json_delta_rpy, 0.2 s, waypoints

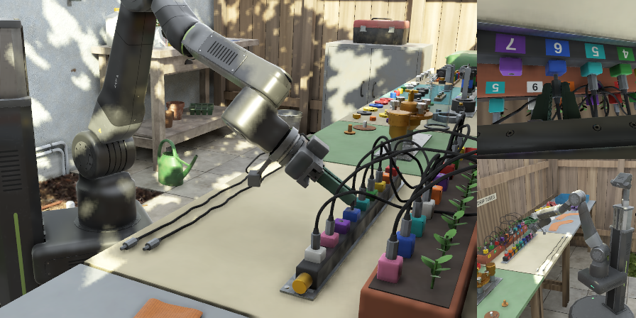R 392 -559 80, 68 -43 -60, 53 85 0, 12. Base. Camera -136 -1300 405, 38 88 -28, 92 -39 1

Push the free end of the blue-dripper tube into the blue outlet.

{"arm": {"position": {"x": -0.7, "y": 0.7, "z": -13.3}, "rotation": {"roll": 0.2, "pitch": 0.2, "yaw": 0.0}, "grip": 0.00}, "base": {"forward": 0.0, "left": 0.1, "turn_left": 0.0}}
